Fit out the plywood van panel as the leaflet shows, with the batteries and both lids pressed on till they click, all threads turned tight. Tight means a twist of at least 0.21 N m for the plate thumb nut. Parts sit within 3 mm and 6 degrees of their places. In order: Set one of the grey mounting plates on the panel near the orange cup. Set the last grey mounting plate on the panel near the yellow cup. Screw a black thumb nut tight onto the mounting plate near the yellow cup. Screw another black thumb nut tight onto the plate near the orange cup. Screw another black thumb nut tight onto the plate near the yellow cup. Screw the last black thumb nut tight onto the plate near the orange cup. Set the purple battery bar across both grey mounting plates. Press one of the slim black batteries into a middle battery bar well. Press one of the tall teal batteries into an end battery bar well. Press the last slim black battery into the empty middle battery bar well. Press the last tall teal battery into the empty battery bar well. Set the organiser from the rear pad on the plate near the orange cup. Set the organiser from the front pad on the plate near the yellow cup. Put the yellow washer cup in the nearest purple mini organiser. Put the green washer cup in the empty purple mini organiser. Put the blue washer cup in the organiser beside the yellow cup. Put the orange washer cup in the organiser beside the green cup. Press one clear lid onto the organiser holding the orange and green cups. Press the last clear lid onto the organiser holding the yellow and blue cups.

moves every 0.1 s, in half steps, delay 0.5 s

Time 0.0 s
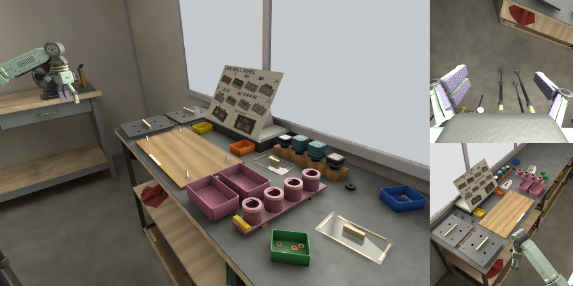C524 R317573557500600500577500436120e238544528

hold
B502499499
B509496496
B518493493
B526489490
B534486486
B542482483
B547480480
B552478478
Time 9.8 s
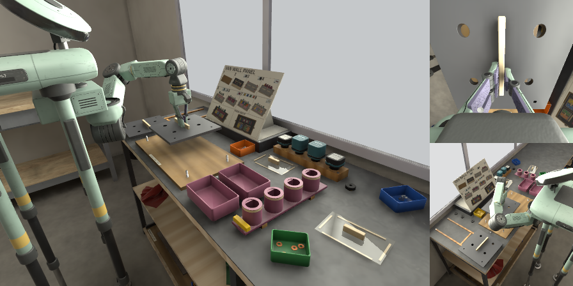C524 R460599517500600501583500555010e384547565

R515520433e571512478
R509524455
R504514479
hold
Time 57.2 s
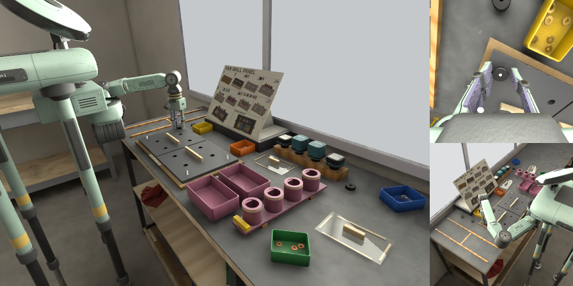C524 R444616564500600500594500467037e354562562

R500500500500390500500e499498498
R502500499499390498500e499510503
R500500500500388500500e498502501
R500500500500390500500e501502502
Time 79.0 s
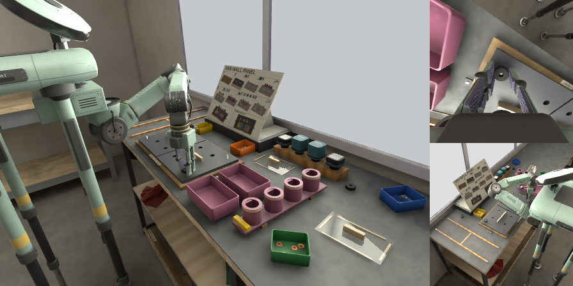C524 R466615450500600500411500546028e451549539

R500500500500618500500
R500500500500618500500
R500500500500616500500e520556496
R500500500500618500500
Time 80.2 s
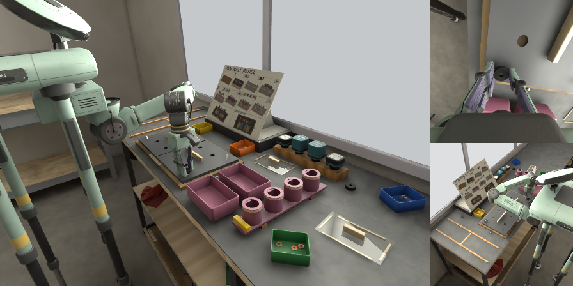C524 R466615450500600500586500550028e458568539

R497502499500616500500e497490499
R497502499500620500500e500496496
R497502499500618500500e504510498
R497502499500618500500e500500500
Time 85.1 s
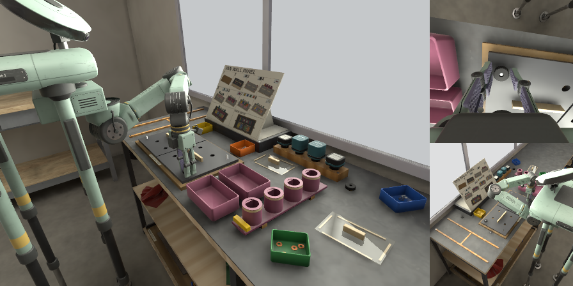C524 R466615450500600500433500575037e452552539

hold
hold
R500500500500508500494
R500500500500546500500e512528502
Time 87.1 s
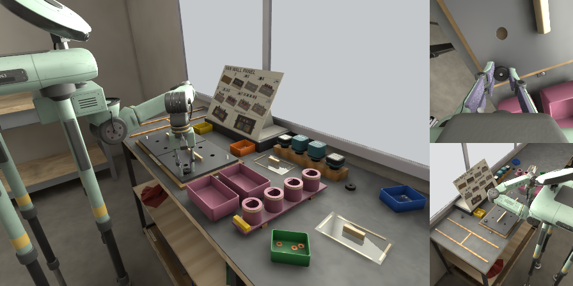C524 R466615450500600500600500500028e458568539

R497500499500608500500
R497500499500610500500e500500500
R497500499500610500500e500500500
R497500499500610500500e498496501
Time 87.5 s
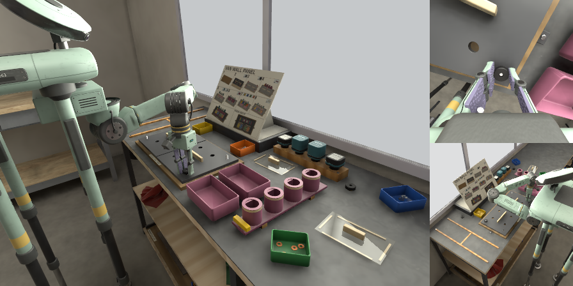C524 R466616450500600500567500425028e458568539

R498500501500610500500e498498501
R498500501500608500500
R498500501500602500500
R498500501500562500500
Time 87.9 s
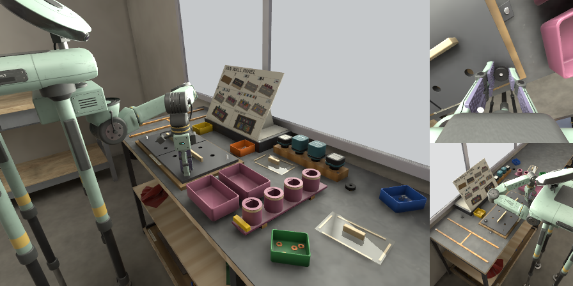C524 R466616450500600500490500400028e459569539

R498500501500522500500
hold
hold
R498500501500500500510
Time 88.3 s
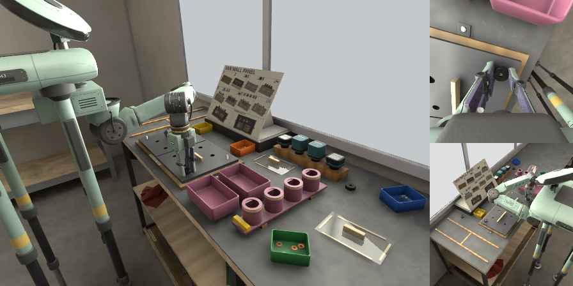C524 R466616450500600500420500440028e460572539

R498500501501500502509
hold
hold
R500500500500474500500
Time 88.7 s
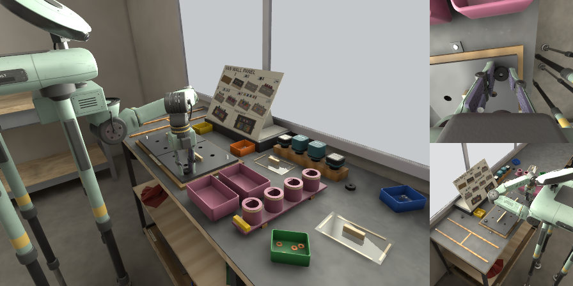C524 R466616450500600500410500456028e460573538

R500500500500430500500
R500500500500402500500
R503500501502394499500
R502500499500388500500
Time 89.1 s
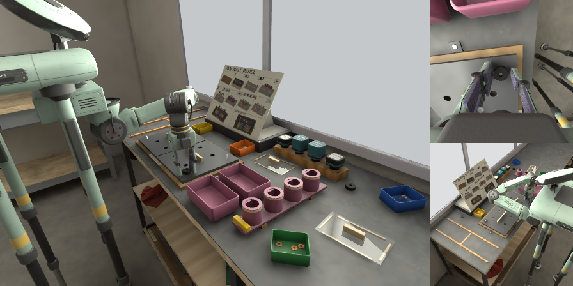C524 R465616450500600500410500456038e460573538

R500500500499390498500
R500500500499390498500
R500500500500390500500e480448500
R500500500498388501500e483462501
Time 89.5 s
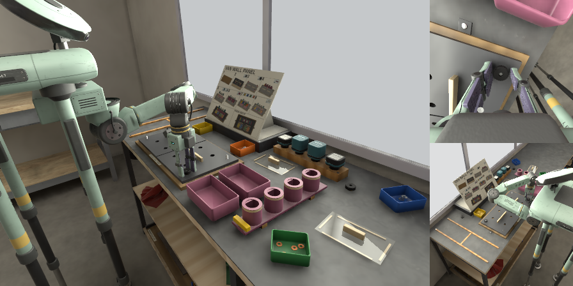C524 R466616450500600500455500410037e458566539

R500498500498390501500e492488501
R498500501500388500500e500500500
R500500500500388500500e500500500
R500500500500390500500e498496501
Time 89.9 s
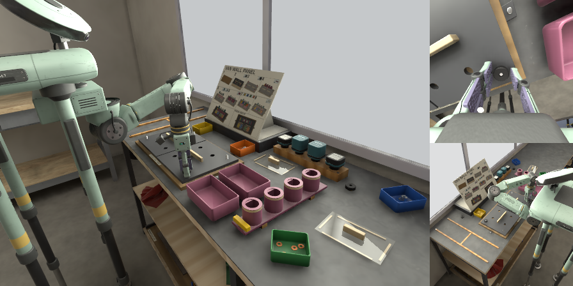C524 R466616450500600501536500407037e454555539

R500500500500392500500e500500500
R500500500500392500500e500500500
R500500500500390500500e500500500
R500500500500390500500e498496501
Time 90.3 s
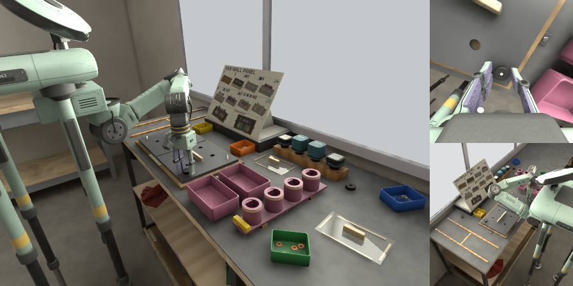C524 R466616450500600500594500465037e453553539

R500500500500392500500e500500500
R500500500500390500500e503510503
R500500500500392500500e500502500
R500500500500392500500e500502500
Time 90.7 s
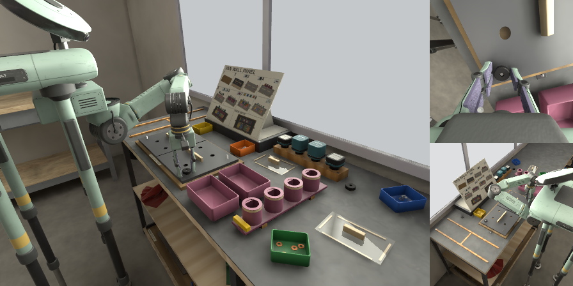C524 R466616450500600500589500545037e453553539

R500500500500390500500e498496501
R500500500500392500500e502502499
R500500500500392500500e499496498
R500500500500416500500
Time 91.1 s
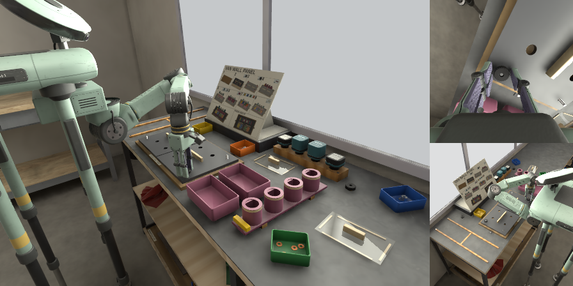C524 R466616450500600500517500599037e453554540

R500500500500458500500
hold
R500500500
hold
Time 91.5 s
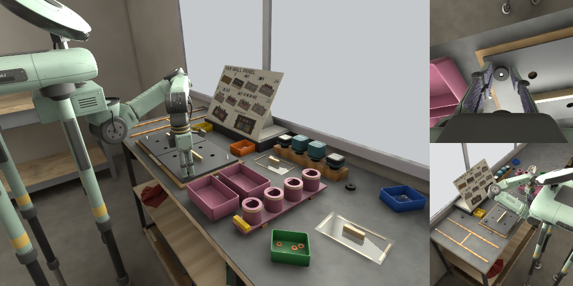C524 R466616450500600500448500585037e453553540

R500500500500500500487
hold
hold
hold
hold
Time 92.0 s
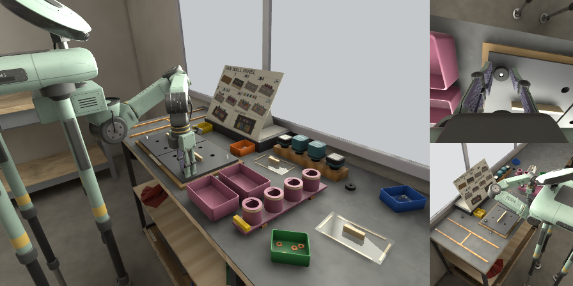C524 R466616450500600500433500574037e452551539

hold
R500500500500500500493
R500500500500500500504
R500500500500526500500
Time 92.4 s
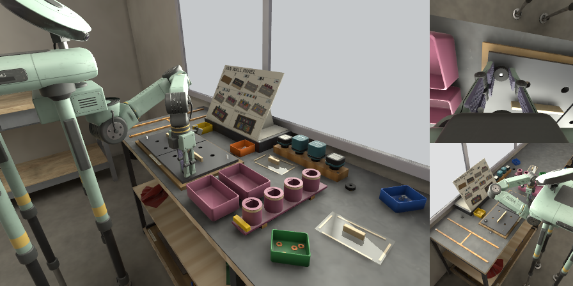C524 R466616450500600500433500574028e452551539

R500500500500570500500e515536500
R500500500500598500500
R500500500500608500500
R500500500500612500500
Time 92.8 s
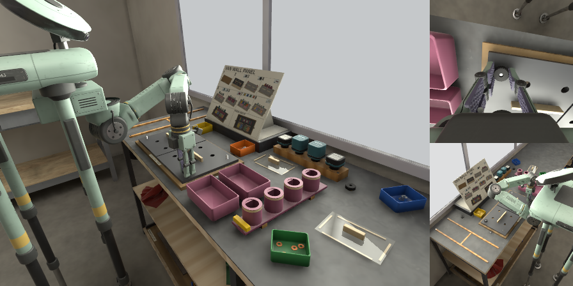C524 R466616450500600500433500574028e452551539

R499500498500610500500e520552496
R499500498500608500500
R499500498500610500500e510528498
R499500498500610500500e502502499
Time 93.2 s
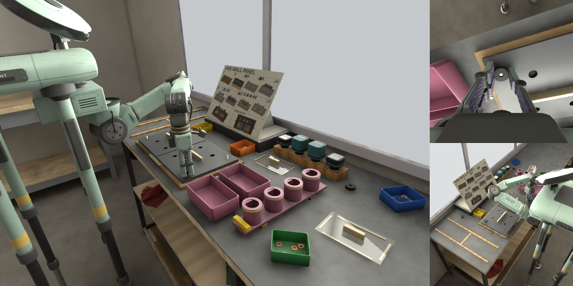C524 R466616450500600500491500600028e455559540

R499500498500610500500
R499500498500610500500e500498500
R499500498500612500500
R499500498500610500500e498492501
